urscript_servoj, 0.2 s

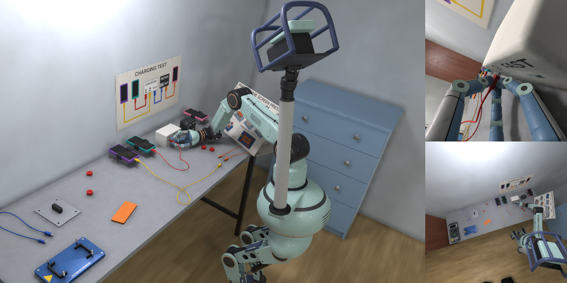R joints 20 62 83 99 85 28, 600 23 42, 49 87 -7, -7 -4 -100, 2, tips 0 -14 146, 4 5 146, -6 5 145. Torso joints 229. Base. Camera -421 1357 1072, 43 -74 -51, -82 -56 11
servoj([0.3466, 1.0871, 1.4564, 1.7259, 1.4889, 0.4872])
rq_move(251)
set_thumb([0.000, -0.014, 0.146])
set_index([0.004, 0.005, 0.146])
set_middle([-0.006, 0.005, 0.145])
set_torso([0.229])
set_base([0.000, 0.000, 0.0000])

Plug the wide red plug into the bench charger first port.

servoj([0.3473, 1.0731, 1.5061, 1.7923, 1.4674, 0.4509])
rq_move(224)
set_thumb([0.003, 0.010, 0.131])
set_index([-0.014, -0.012, 0.130])
set_middle([0.016, -0.013, 0.125])
set_base([0.000, 0.000, -0.0004])
